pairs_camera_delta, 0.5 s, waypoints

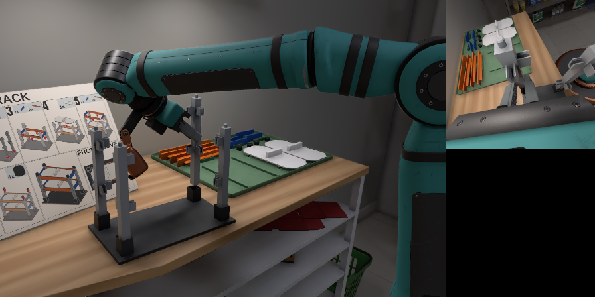R -71 -32 901, 58 47 66, 61 28 -74, 16. Camera 446, 4 -94 -33

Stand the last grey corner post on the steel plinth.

position x=-2 y=+29 z=+10 grip=-16
